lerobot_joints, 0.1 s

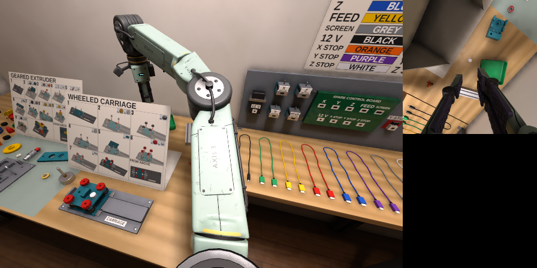R joints -8 114 -89 51 -71 106 -62, 736 369 211, -1 0 -100, 83 56 -1, 29. Torso joints 606. Base. Camera 238 20 524, 73 18 -65, 24 -97 0
{"j1.pos": -8.0, "j2.pos": 113.9, "j3.pos": -89.1, "j4.pos": 51.4, "j5.pos": -71.1, "j6.pos": 105.6, "j7.pos": -61.7, "grip.pos": 24, "t1.pos": 605.9, "forward.pos": 0.0, "left.pos": 0.0, "turn_left.pos": 0.0}

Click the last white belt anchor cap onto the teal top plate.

{"j1.pos": -4.3, "j2.pos": 110.3, "j3.pos": -91.2, "j4.pos": 59.9, "j5.pos": -71.3, "j6.pos": 99.1, "j7.pos": -41.3, "grip.pos": 24, "t1.pos": 605.8, "forward.pos": 0.0, "left.pos": 0.0, "turn_left.pos": 0.0}
